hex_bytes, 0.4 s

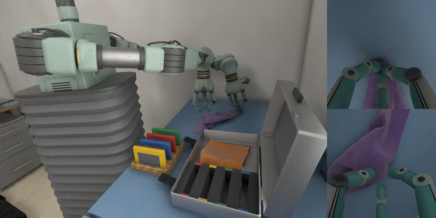R 162 337 842, -1 100 0, -75 0 67, 27, tips 0 -22 146, 19 11 146, -19 11 147. L 355 381 911, 22 97 -11, 76 -24 -60, 0, tips 0 7 146, 9 -4 147, -6 -2 147. Base. Camera 1204, -4 35 93, 99 11 0

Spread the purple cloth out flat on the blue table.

7D58028128028017BBCE8800800800800800800800800800800800800800800800FFF800800800800800800800800800800800800
